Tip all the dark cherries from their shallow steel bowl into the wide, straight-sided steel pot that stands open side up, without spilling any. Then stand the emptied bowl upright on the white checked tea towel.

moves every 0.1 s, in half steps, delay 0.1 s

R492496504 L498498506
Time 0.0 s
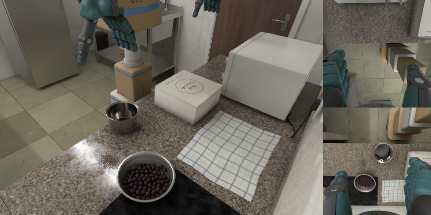C537 R453568427501600501565499576156t500404681i543593684m514593684r486593684l457593684e374492450 L565569585499600499435499424156t500597680i543407683m514407683r486407683l457407683e566504668

R492500498501504498500t500506500i500494500m500494500r500494500l500494500
R495508490501508496500t500511500i500489500m500489500r500489500l500489500
R495520477502514494500t500511500i500489500m500489500r500489500l500489500
R495534463501524490500t500510499i500489500m500489500r500489500l500489500 L498496506
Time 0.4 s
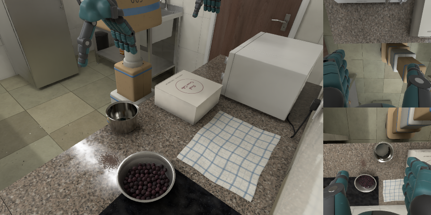C537 R453570425502600502568497573149t500410682i543586684m514586684r486586684l457586684e373493449 L565569585499600500435499424156t500597680i543407683m514407683r486407683l457407683e566506668

R494542452502528486500t500509499i500489500m500489500r500489500l500489500
R495544448502530486500t500510499i500489500m500489500r500489500l500489500
R497544451502532486500t500510499i500490499m500490499r500490499l500490499
R499544451502532486500t500510499i500490499m500490499r500490499l500490499
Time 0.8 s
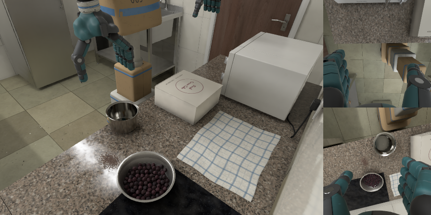C537 R454580414513599503582488556126t500421681i543573684m514573684r486573684l457573684e371505447 L564569585499600500435499424156t500597680i543407683m514407683r486407683l457407683e566506668

R499542451502532486500t500511500i500489500m500489500r500489500l500489500
R499542451500532485500t500512500i500488500m500488500r500488500l500488500
R499544451500530485500t500512500i500487500m500487500r500487500l500487500
R500544454500530485500t500512500i500488500m500488500r500488500l500488500
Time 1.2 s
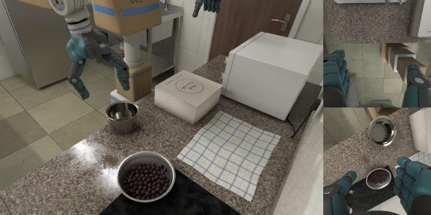C537 R454590402524597501591477534102t500432680i543560684m514560684r486560684l457560684e369520447 L564569585499600500435499424156t500597680i543407683m514407683r486407683l457407683e566506668

R500546454500532485500t500512500i500488500m500488500r500488500l500488500
R502546454500532485500t500512500i500488500m500488500r500488500l500488500
R502546454500532485500t500512500i500488500m500488500r500488500l500488500
R504546455498532487500t500512500i500488500m500488500r500488500l500488500
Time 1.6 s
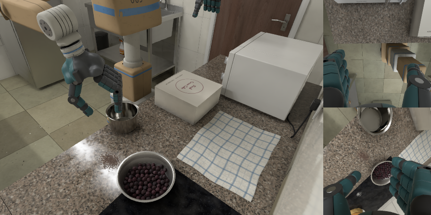C537 R455601391534594497594466511076t500444680i543546684m514546684r486546684l457546684e369534448 L564569585499600500435499424156t500597680i543407683m514407683r486407683l457407683e566506668

R505546458498532487500t500512500i500495500m500495500r500495500l500495500
R505548458500532485500t500512500i500495500m500495500r500495500l500495500
R506550460500530485500t500503500i500498500m500498500r500498500l500498500
R510550463500530487500t500511498i500493499m500493499r500493499l500493499
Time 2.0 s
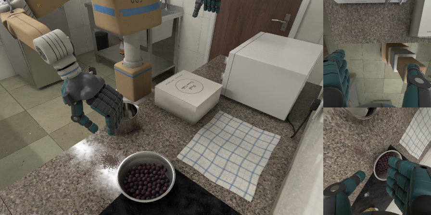C537 R456613380542590489589457488056t500456681i543538684m514538684r486538684l457538684e372547449 L564569585499600500435499424156t500597680i543407683m514407683r486407683l457407683e566506668

R512546470501528490500t500504500i500497500m500497500r500497500l500497500
R513538479501524492500t500508498i500497499m500497499r500497499l500497499
R511526487500516494500t500516497i500494499m500494499r500494499l500494499
R506516494499510496500t500501500i500501500m500501500r500501500l500501500
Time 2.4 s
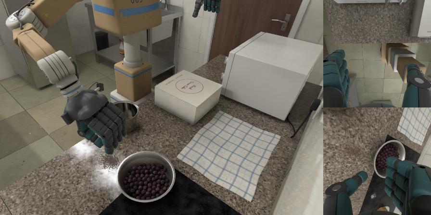C537 R459624373546587482582451470046t500462680i543534683m514534683r486534683l457534683e377558451 L564569585499600500435499424156t500597680i543407683m514407683r486407683l457407683e566505668

R504506499499506497500t500498501
R501500503
hold
R499496504500500500500
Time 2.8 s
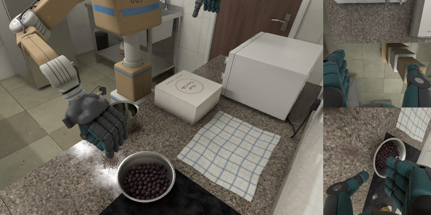C537 R460626372546586481580450467045t500463680i543535683m514535683r486535683l457535683e379561452 L564569585499600500435499424156t500597680i543407683m514407683r486407683l457407683e566505668

hold
R504502501
R508512501
R515532498
R523550495
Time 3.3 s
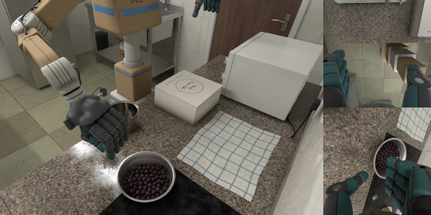C537 R461628372546587481580450467047t500462680i543535683m514535683r486535683l457535683e380563452 L564569585499600500435499424156t500597680i543407683m514407683r486407683l457407683e566506668

R527560494
R525558493
R520550496
R515540498
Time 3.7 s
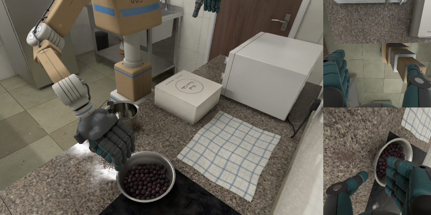C537 R467641370547586481580450467047t500462680i543535683m514535683r486535683l457535683e391572452 L565569585499600500435499424156t500597680i543407683m514407683r486407683l457407683e566506668

R511530499
R509522499
R505516497
R504508501
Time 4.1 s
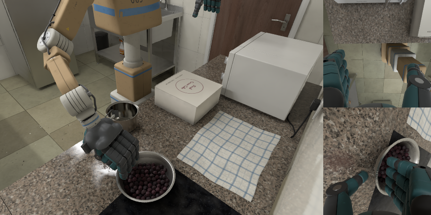C537 R470649369547586481580450467047t500462680i543535683m514535683r486535683l457535683e397576453 L564569585499600500435499424156t500597680i543407683m514407683r486407683l457407683e566505668

R501502503
hold
hold
hold
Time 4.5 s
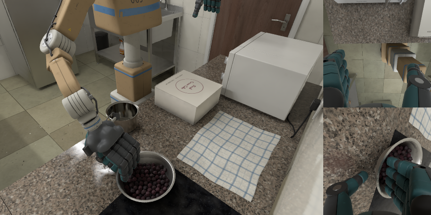C537 R470651369547586481580450467047t500462680i543535683m514535683r486535683l457535683e399577453 L564569585499600500435499424156t500597680i543407683m514407683r486407683l457407683e566505668

hold
R499494502
R499492504
R499490504
hold
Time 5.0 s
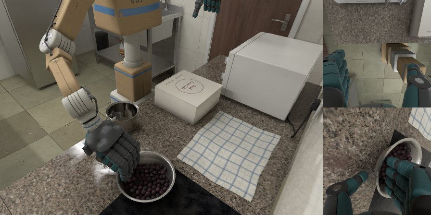C537 R470650369547586481580450467047t500462680i543535683m514535683r486535683l457535683e399577453 L565569585499600500435499424156t500597680i543407683m514407683r486407683l457407683e566505668

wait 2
Rt500501500i500499500m500499500r500499500l500499500
Rt500505500i500496500m500496500r500496500l500496500
hold
Ri500496500m500496500r500496500l500496500
Rt500505500i500496500m500496500r500496500l500496500
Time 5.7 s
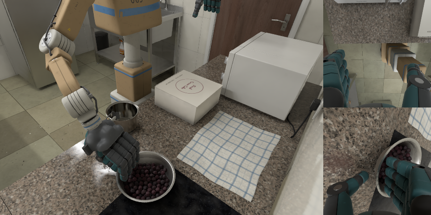C537 R470650369547586481580450467042t500465680i543532683m514532683r486532683l457532683e398577453 L564569585499600500435499424156t500597680i543407683m514407683r486407683l457407683e566505668

Rt500505500i500496500m500496500r500496500l500496500
Ri500496500m500496500r500496500l500496500
Rt500504500i500496500m500496500r500496500l500496500
Rt500504500i500496500m500496500r500496500l500496500
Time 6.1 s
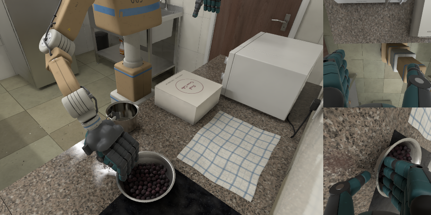C537 R470650369547586481580450467032t500470680i543527683m514527683r486527683l457527683e398577453 L564569585499600500435499424156t500597680i543407683m514407683r486407683l457407683e566505668

Rt500504500i500496500m500496500r500496500l500501500
Rt500504500i500500501m500496500r500496500
Rt500504500i500501500m500496500r500496500
Rt500504500m500496500r500496500
Rt500504500m500495500r500495500l500503500
Rt500504500
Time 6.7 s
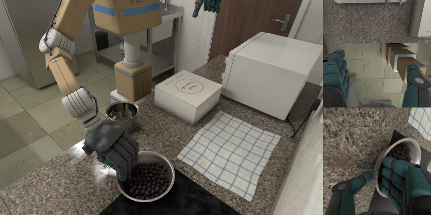C537 R470650369547586481580450467024t500475680i543525683m514525683r486525683l457525683e398577453 L564569585499600500435499424156t500597680i543407683m514407683r486407683l457407683e566505668

Rt500504500
Rt500504500i500502500
Rt500504500m500500501r500500501
Rt500504500m500501500r500501500
Rt500504500m500500501r500500501
Rt500504500m500499500r500499500
Rt500504500m500499500r500499500
Rt500504501
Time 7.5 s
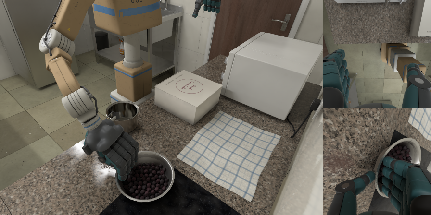C537 R470650369547586481580450467017t500483680i543526684m514526684r486526684l457526684e398577453 L564569585499600500435499424156t500597680i543407683m514407683r486407683l457407683e566505668

Rt500504500
Rt500506497i500497499m500497499r500497499l500497499
Rt500515492i500492498m500492498r500492498l500492498
Rt500523486i500488496m500488496r500488496l500488496
R501490503t500522488
R499484502499502497500t500522489i500489497m500489497r500489497l500489497
